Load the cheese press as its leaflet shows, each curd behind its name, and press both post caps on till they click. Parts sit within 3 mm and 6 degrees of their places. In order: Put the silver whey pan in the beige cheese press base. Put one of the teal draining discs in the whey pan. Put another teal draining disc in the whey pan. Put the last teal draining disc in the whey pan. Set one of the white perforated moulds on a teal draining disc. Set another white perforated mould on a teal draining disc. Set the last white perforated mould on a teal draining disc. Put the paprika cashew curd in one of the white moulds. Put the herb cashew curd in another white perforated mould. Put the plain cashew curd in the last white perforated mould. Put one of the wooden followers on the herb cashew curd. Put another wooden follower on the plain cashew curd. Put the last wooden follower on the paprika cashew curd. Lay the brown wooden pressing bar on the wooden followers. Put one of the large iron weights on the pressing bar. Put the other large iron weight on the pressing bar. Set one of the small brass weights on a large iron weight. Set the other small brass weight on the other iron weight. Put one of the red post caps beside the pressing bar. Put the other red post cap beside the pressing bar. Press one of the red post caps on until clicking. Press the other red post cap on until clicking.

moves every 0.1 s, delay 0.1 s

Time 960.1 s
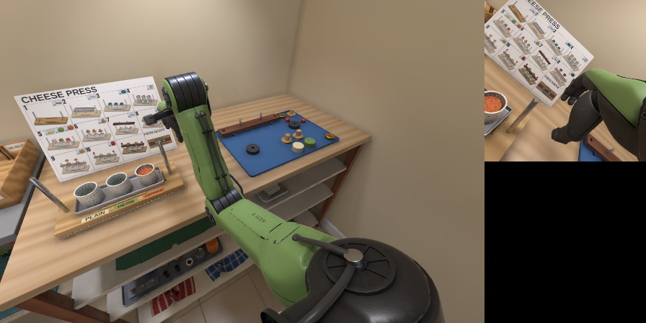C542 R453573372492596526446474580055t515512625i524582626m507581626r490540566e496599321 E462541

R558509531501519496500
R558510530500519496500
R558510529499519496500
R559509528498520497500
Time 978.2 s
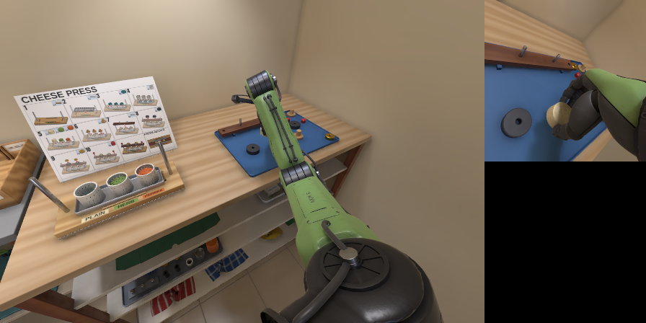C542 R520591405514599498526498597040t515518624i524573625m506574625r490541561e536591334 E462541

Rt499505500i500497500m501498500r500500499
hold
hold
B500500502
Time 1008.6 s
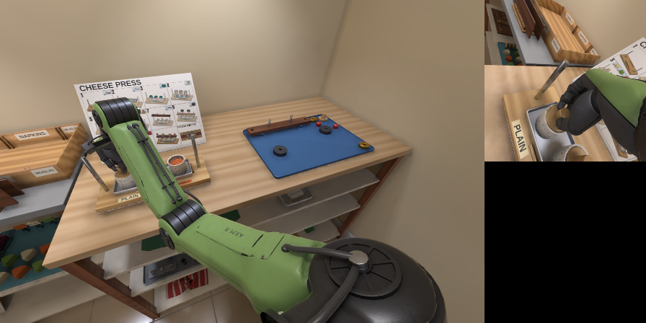C542 R405594351500600503411498546014t515531624i524559625m506561625r490543556e468592302 E462541

Rt500498500i501502500m500502500
Rt500497500i500503500m500503500
Rt500496500i500504500m500504500
Rt500493500i500510500m500508500r500498504
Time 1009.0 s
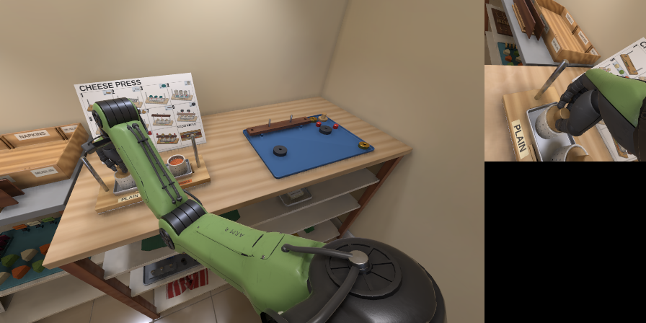C542 R405594351500600503411498546020t515528624i524562625m506564625r490543556e468592302 E462541

Rt500496500r500499505
Ri499506500r500499505
Rr500499505
R500498500r500499505
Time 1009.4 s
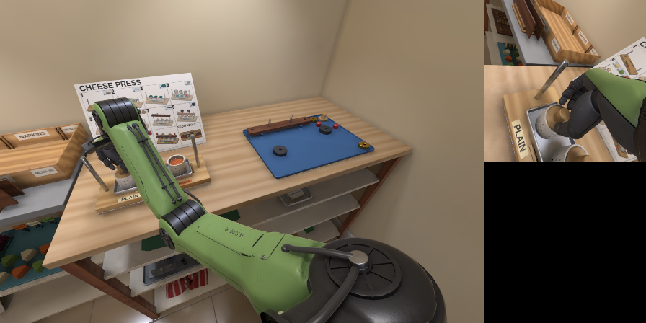C542 R405594351500600503411498546033t515523624i524571625m506571625r490542561e468592302 E462541

R500489500
R502478501500501500500r500499502
R512467507501506503500
R524461514502511506500
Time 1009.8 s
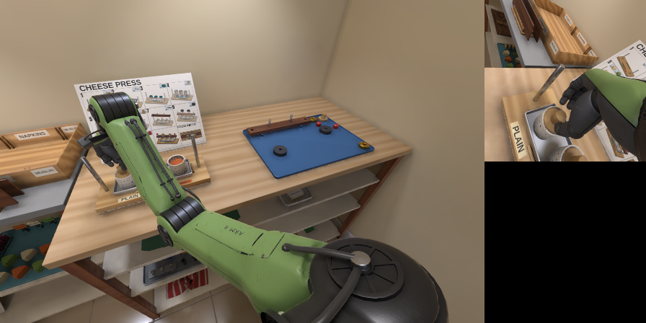C542 R406587351499600503412498547034t515523624i523571625m506571625r490540566e467588304 E462541

R539465523503515506500
R549473530503517505500
R554483533503518503500
R555487533504517502500
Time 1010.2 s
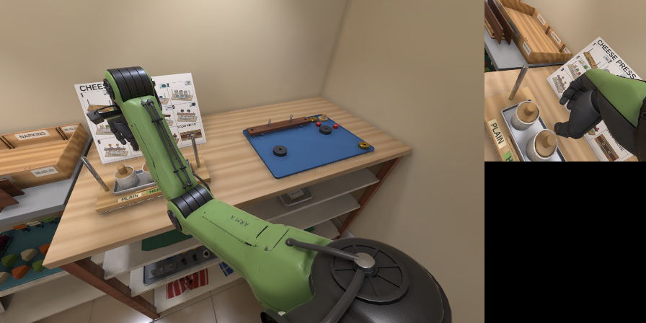C542 R423574361492599508425489565034t515523624i523571625m506571625r490540566e475588313 E462541

R553490532505516502500
R548492529505515502500
R537495522504511501500
R525496515503508500500
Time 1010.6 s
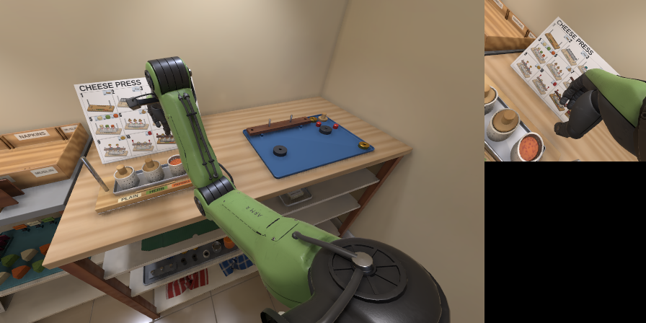C542 R443570374492598517442482579034t515523624i523571625m506571625r490540566e487590322 E462541

R513498507
hold
hold
hold
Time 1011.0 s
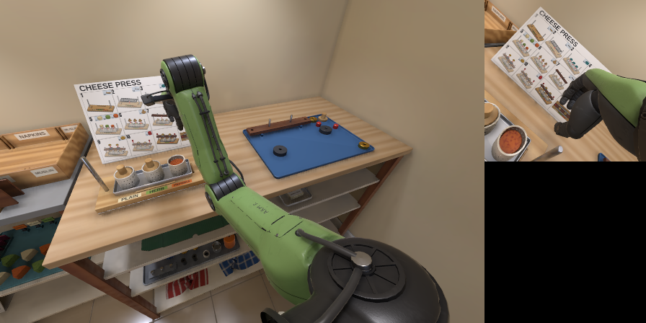C542 R448569377493598519446480582034t515523624i523571625m506571625r490540566e489590323 E462541

B500500502
B500500507
B500500515
B500500525
R499500500 B500500533
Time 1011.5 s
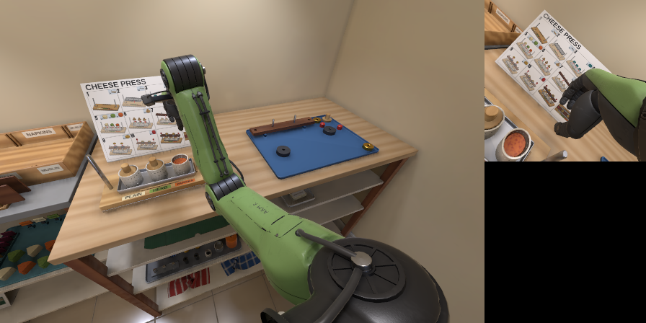C542 R448570377493598519446480582034t515523624i523571625m506571625r490540566e489590323 E462541

R498500500 B500500541
B500500548
B500500555
R499500499500500500500 B500500561
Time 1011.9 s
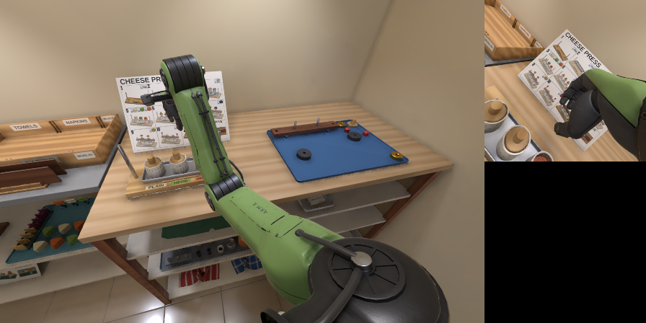C542 R448570377493598519446480582034t515523624i523571625m506571625r490540566e489590323 E462541

B500500566
B500500571
B500500576
B500500580
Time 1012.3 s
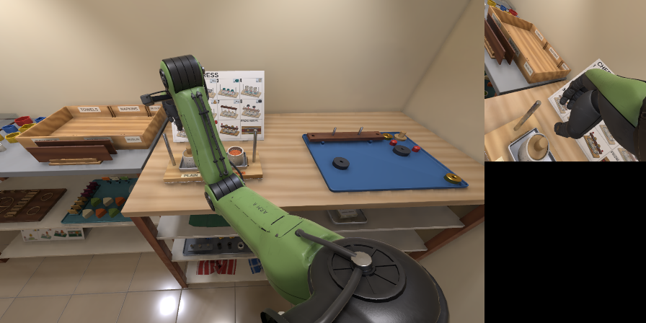C542 R448570377493598519446480582034t515523624i523571625m506571625r490540566e489590323 E462541

B500500583
B500500585
B500500586
B500500587
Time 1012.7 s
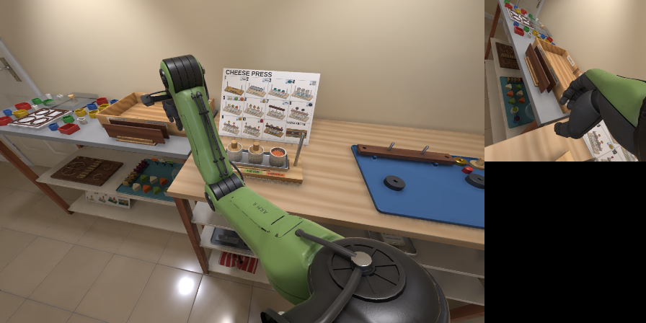C542 R448570377493598519446481582034t515523624i523571625m506571625r490540566e489590323 E462541

B500500587
B500500586
B500500583
B500500579
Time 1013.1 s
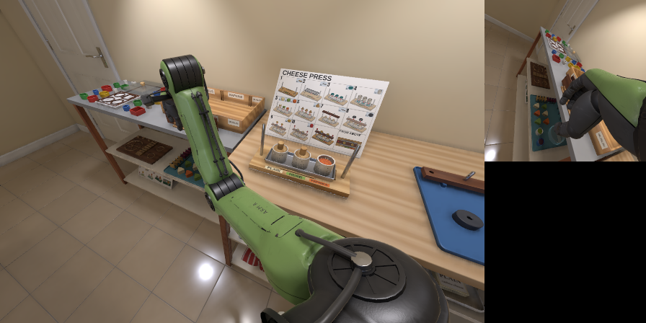C542 R448570377493598519446481582034t515523624i523571625m506571625r490540566e489590323 E462541

B500500576
B500500572
B500500567
B500500560
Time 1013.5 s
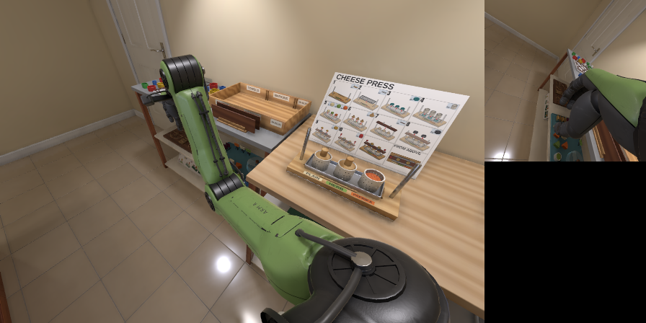C542 R448570377493598519446481582034t515523624i523571625m506571625r490540566e489590323 E462541

B500500554
B500500547
B500500540
R501500500 B500500533
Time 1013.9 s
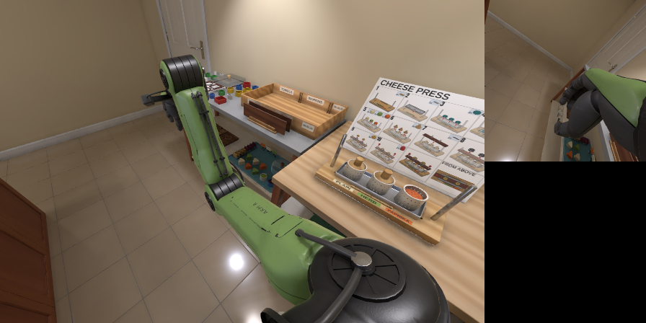C542 R448570377493598519446481582034t515523624i523571625m506571625r490540566e489590323 E462541

B500500524
B500500516
R501499500
B496500502
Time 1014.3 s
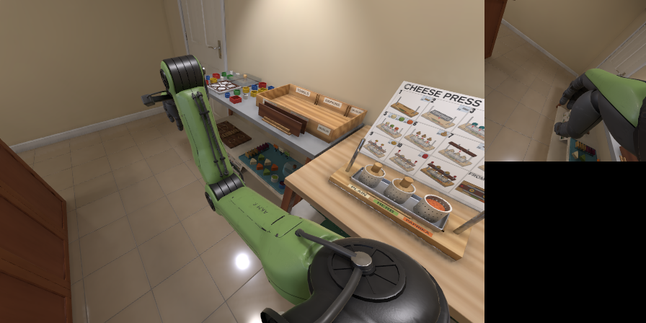C542 R448570377493598519446481582034t515523624i523571625m506571625r490540566e489590323 E462541

B488500499
B477500499
B467500499
B458500500
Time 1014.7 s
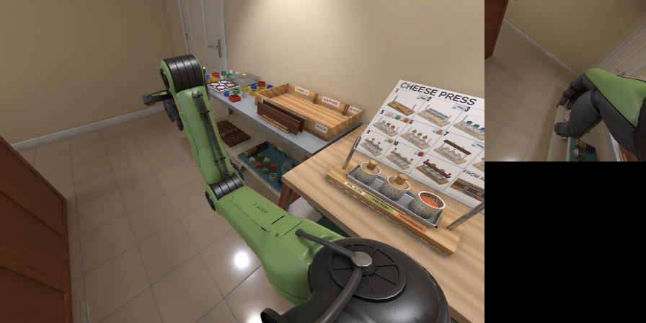C542 R448570377493598519446481582034t515523624i523571625m506571625r490540566e489590323 E462541

B450500500
B443500500
B436500500
B432500500
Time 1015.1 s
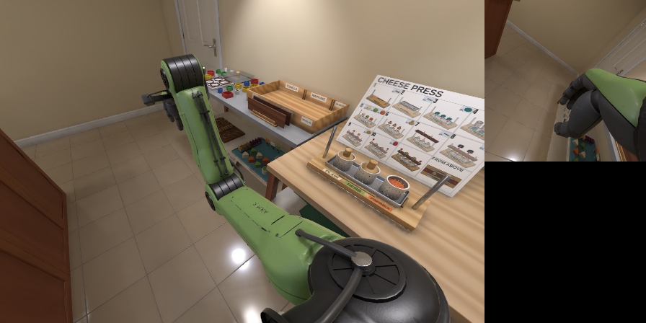C542 R448570377493598519446481582034t515523624i523571625m506571625r490540566e489590323 E462541

B430500500
R500500500 B429500500
B429500500
B431500500
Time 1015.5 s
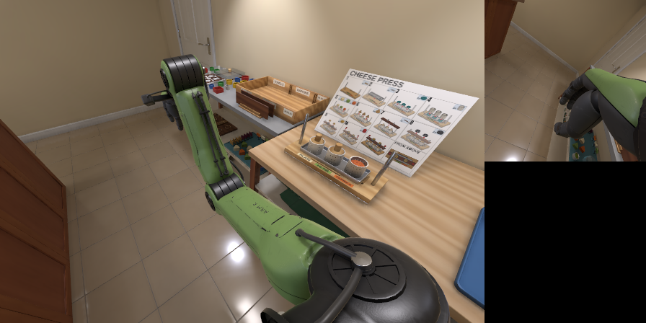C542 R448570377493598519446481582034t515523624i523571625m506571625r490540566e489590323 E462541

B435500500
B440500500
B447500500
B455500500
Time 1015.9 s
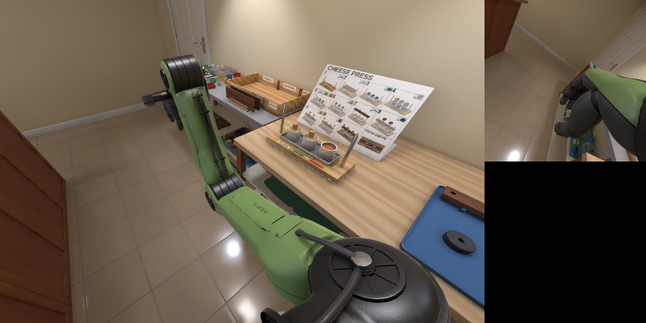C542 R448569377493598519446480582034t515523624i523571625m506571625r490540566e489590324 E462541

B464500500
B473500500
B484500500
B494500499
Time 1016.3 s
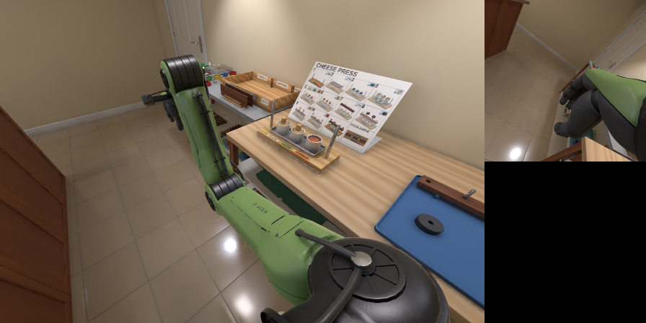C541 R448569377493598519446480582034t515523624i523571625m506571625r490540566e489590324 E462541

B499500494
B500500484
B500500473
R503499499 B500500462
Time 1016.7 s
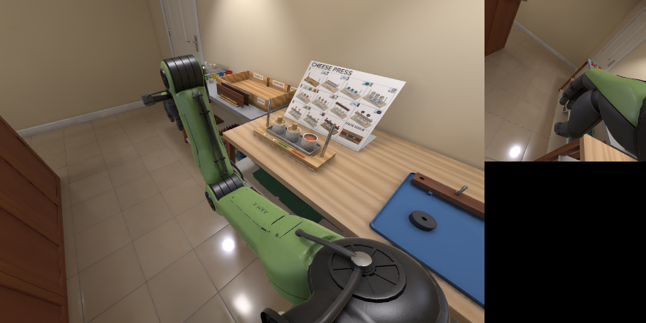C542 R448570377493598519446481582034t515523624i523571625m506571625r490540566e489590323 E462541

B500500453
R501500501500500500500 B500500444
B500500437
B500500430
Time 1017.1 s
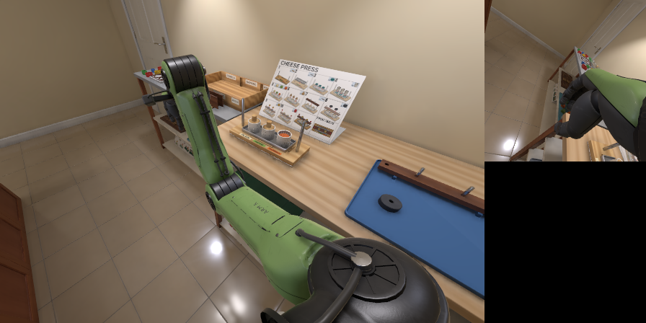C542 R449570377493598519446480582034t515523624i523571625m506571625r490540566e490590323 E462541

B500500425
B500500421
B500500418
B500500417
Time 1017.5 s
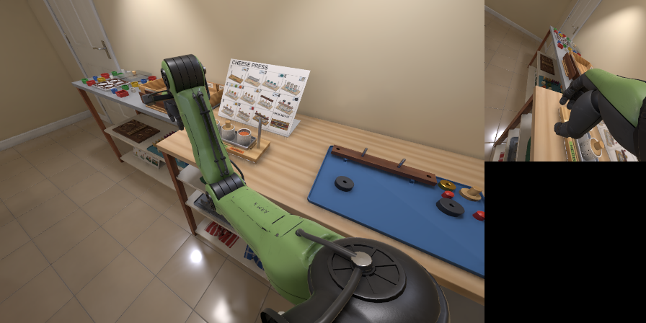C542 R449569377493598519446480582034t515523624i523571625m506571625r490540566e489590323 E462541

R501500500 B500500417
B500500419
B500500421
B500500426
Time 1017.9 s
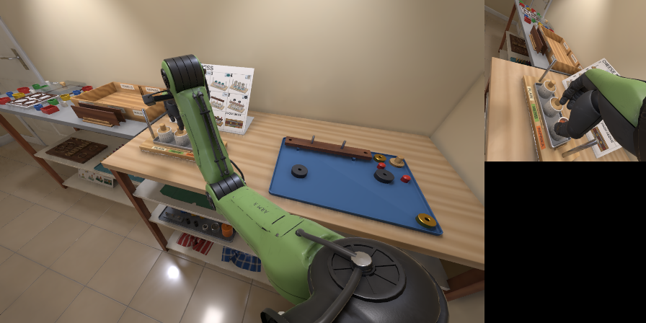C542 R449570377493598519446480582034t515523624i523571625m506571625r490540566e489590323 E462541

B500500432
B500500440
R499500499 B500500448
B500500457
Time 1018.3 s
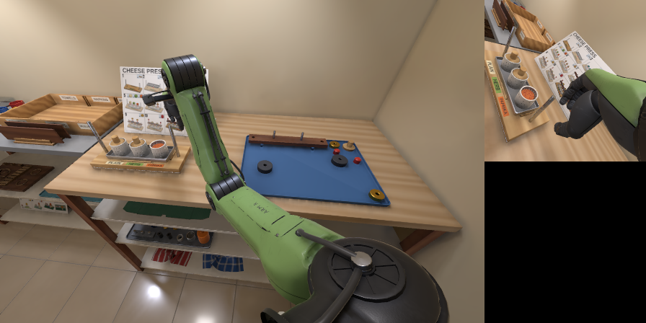C542 R448570377493598519446480582034t515523624i523571625m506571625r490540566e489590323 E462541

B500500466
B500500477
R499500500 B500500487
hold
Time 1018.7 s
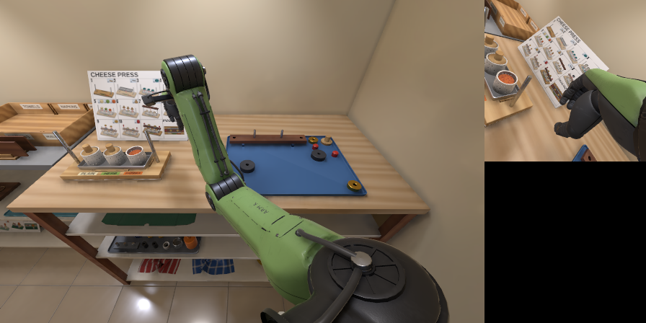C542 R448570377493598519446480582034t515523624i523571625m506571625r490540566e489590323 E462541

hold
hold
R509502505500503500500 B500500500
R521504510500507500500
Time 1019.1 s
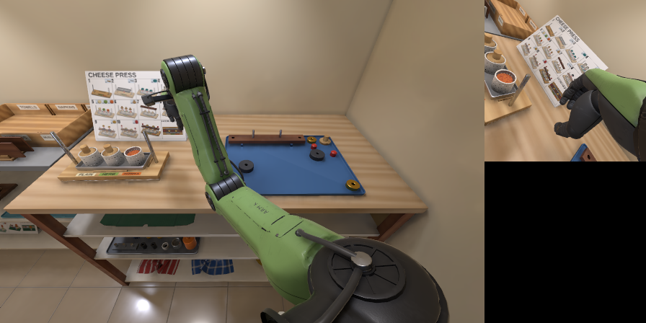C542 R449570378493598519447480582034t515523624i523571625m506571625r490540566e490591324 E462541

R536506518501511499500
R546507523501514498500
R554509527500517498500
R558510528500519498500
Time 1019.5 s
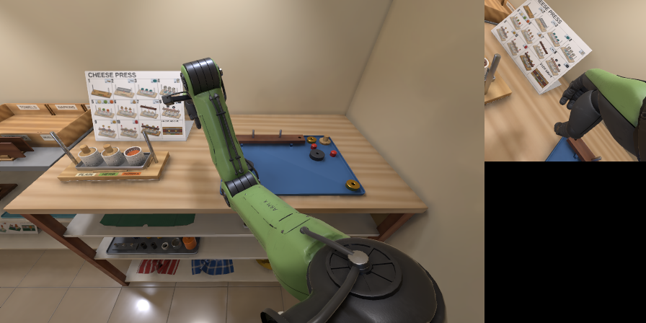C542 R467573386499598520463481591034t515523624i523571625m506571625r490540566e503593329 E462541

R561510527499520497500
R562509526498520497500
R562509525497520497500
R563510524497521498500
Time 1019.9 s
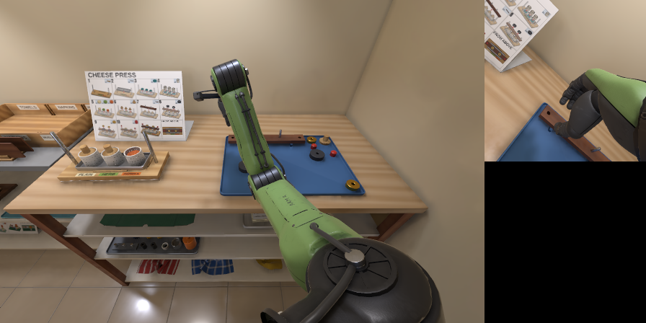C542 R492577398508598517490484598034t515523624i523571625m506571625r490540566e520592333 E462541

R564509523496522498500
R564508521495522499500
R565508519495523500500
R565509518495524501500
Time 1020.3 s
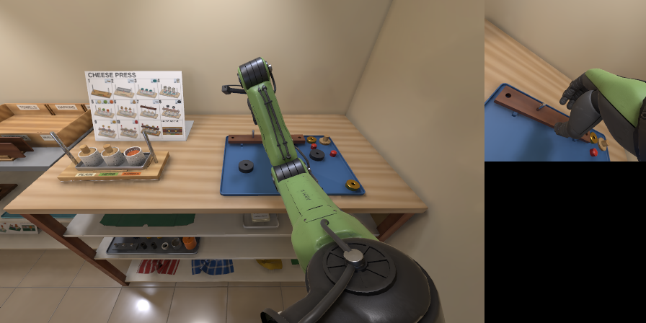C542 R519581406513599506522491597034t515523624i523571625m506571625r490540566e536587336 E462541

R566509517495524502500
R566509515496523502500
R566509513498522502500
R566509512499521502500
